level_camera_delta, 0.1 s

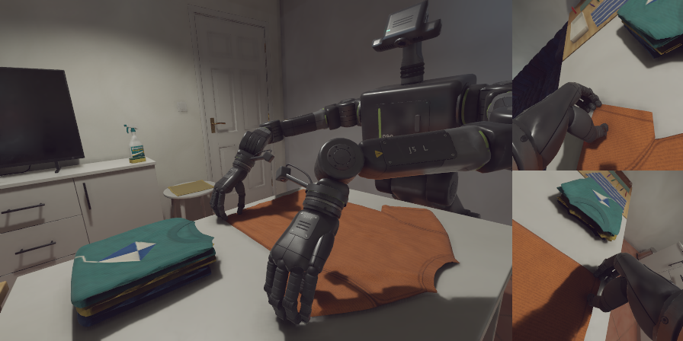R -92 277 652, 0 100 0, -81 0 -58, 36, tips 15 21 124, 21 73 125, 4 72 125, -12 73 122, -27 76 109. L 41 277 309, -1 100 -1, 72 1 69, 37, tips 15 -20 124, 21 -73 125, 4 -73 125, -12 -73 122, -28 -76 109. Base. Camera 293, -1 22 97, 100 7 0

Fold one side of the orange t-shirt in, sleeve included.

R502504501500500500492t500505500i500496500m500496500r500495500l500496500 L502504502500500499492t500496500i500504500m500504500r500505500l500505500
